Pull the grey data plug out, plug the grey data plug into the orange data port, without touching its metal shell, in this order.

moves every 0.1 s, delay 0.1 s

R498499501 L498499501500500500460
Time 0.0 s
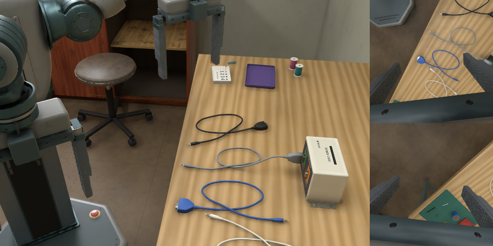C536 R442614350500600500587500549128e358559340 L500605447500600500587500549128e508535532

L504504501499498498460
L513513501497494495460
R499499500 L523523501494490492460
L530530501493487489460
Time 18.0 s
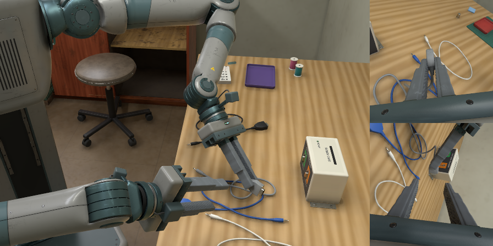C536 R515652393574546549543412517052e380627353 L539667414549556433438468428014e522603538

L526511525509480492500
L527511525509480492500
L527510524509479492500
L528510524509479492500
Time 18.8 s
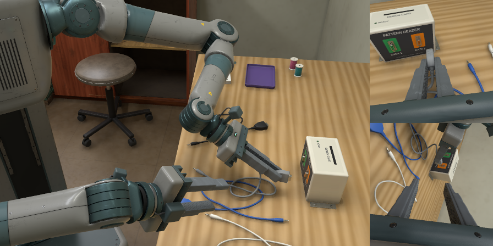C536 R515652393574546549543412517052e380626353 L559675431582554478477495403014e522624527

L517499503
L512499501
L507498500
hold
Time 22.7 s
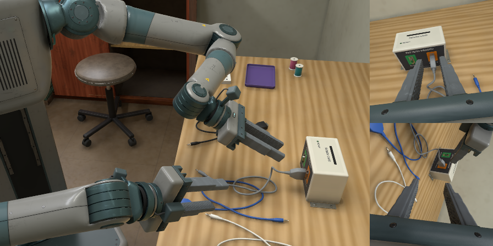C536 R515652393574546549543412517052e380627353 L558657434585552490487502401034e524623522

hold
hold
hold
hold
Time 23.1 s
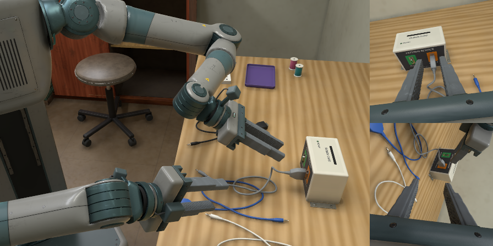C536 R515652393574546549543412517052e380627353 L558657434585552490487502401034e524623522

hold
hold
hold
hold
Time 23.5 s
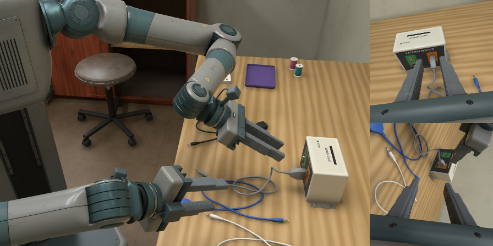C536 R515652393574546549543412517052e380627353 L558657434585552490487502401034e524623522

done
